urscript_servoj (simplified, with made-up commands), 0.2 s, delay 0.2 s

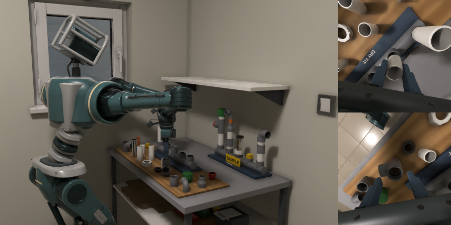R joints 111 69 -125 131 -94 74 -72, 333 -274 127, 0 0 -100, 74 67 0, 54. L joints 97 -11 -117 45 -65 76 -24, 545 -68 143, 1 1 -100, 97 25 1, 31. Torso joints 372. Base. Camera -699 -1313 568, 70 69 -17, 70 -71 1
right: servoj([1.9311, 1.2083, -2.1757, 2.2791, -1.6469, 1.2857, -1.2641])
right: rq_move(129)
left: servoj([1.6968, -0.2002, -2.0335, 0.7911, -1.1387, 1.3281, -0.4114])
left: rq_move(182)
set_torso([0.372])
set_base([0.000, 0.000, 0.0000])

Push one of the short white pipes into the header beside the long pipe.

left: servoj([1.6414, -0.2032, -2.0502, 0.7791, -1.1602, 1.2826, -0.4147])
left: rq_move(255)
